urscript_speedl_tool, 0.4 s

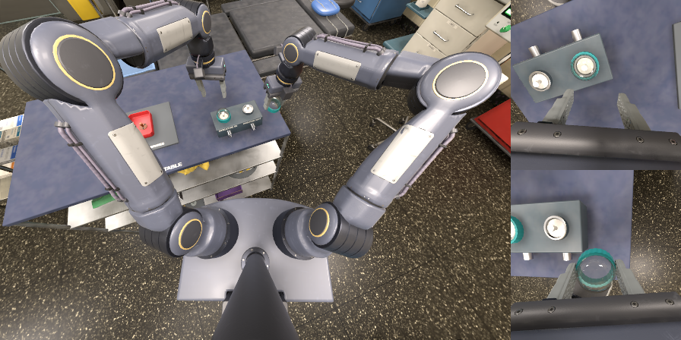R 69 493 479, -19 98 11, 90 13 40, 55. L -151 462 500, 0 100 0, -100 0 6, 64. Base. Camera 616, 0 92 39, 100 0 0

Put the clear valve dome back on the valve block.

speedl(in_tool([0.108, -0.132, 0.038, -0.25, -0.38, -0.35]), a=5) # right
rq_move(152) # right
speedl(in_tool([0.027, 0.228, -0.033, 0.01, 0.00, -0.27]), a=5) # left
rq_move(0) # left
set_base([0.000, 0.000, 0.000])
